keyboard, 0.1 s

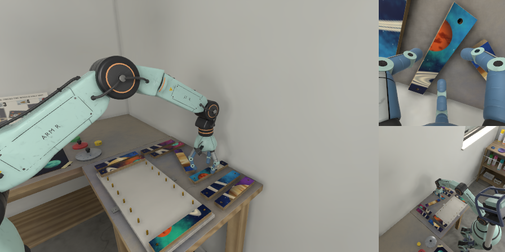R 64 448 673, 1 100 -1, -63 1 78, 69, tips 0 -43 146, 37 21 147, -37 21 147. Base. Camera 485, 0 37 93, 100 1 0

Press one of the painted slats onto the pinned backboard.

> f3 w1 x1
